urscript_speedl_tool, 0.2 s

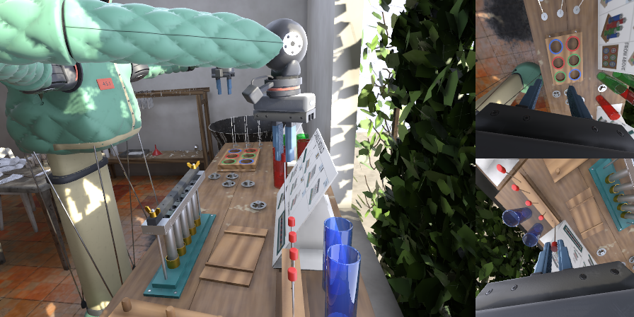R 82 187 548, 0 100 0, -83 0 56, 12. L -78 142 1474, 0 100 0, 85 0 -53, 50. Camera 510, -2 32 95, 100 7 0

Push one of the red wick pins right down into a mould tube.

speedl(in_tool([-0.036, 0.202, -0.064, 0.01, 0.01, -0.25]), a=5) # right
rq_move(254) # right
speedl(in_tool([0.000, 0.000, 0.000, 0.00, 0.00, 0.00]), a=5) # left
rq_move(138) # left
